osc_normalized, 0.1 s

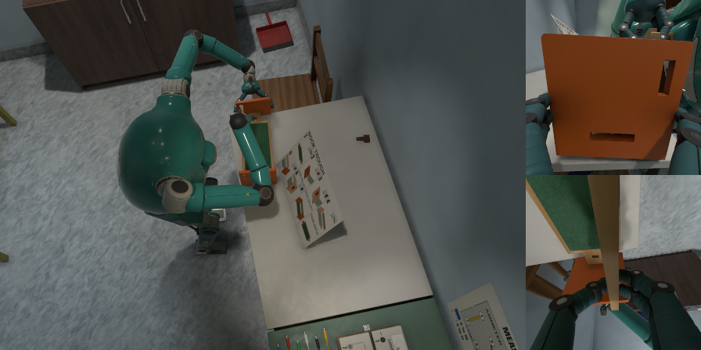R 309 191 171, 1 59 -81, -100 3 1, 6, tips 0 -12 144, 12 11 146, -12 11 146. L 360 296 86, 6 -99 -9, -100 -6 0, 126, tips 0 87 138, 12 -86 139, -12 -86 139. Base. Camera 417 -884 1827, -2 43 -90, 100 -7 -6

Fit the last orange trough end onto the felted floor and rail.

[0.000, 0.000, 0.000, 0.000, 0.000, 0.000, 1.00, 0.000, 0.000, 0.000, 0.000, 0.000, 0.000, 0.000, 0.000, 0.000, -0.004, 0.001, 0.002, -0.054, 0.000, -0.015, -1.00, 0.000, 0.000, 0.000, 0.000, 0.000, 0.000, 0.000, 0.000, 0.000, 0.000, 0.000, 0.000]
